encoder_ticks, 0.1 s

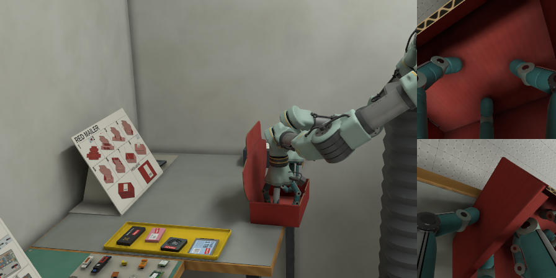R joints 28 19 -30 88 80 -113 -18, 493 -133 817, 5 29 -96, 7 95 29, 2, tips 0 -18 143, 5 2 145, -5 1 145. L joints 54 4 -77 64 84 -98 -7, 509 -6 800, 0 -1 -100, 8 100 -1, 63, tips 0 39 147, 37 -20 147, -33 -19 147. Torso joints 479. Base. Camera 335 1650 1520, 22 -93 -28, -97 -22 -5
2365,2261,1703,3050,2953,764,1842,2,0,-18,143,5,2,145,-5,1,145,2659,2097,1176,2774,2999,933,1970,63,0,39,147,37,-20,147,-33,-19,147,479,0,0,2048

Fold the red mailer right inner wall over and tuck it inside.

2387,2247,1663,3047,2927,713,1903,39,0,9,126,-30,-17,108,32,-19,105,2650,2095,1170,2761,2984,945,1964,64,0,41,148,33,-20,148,-35,-20,148,479,0,0,2048
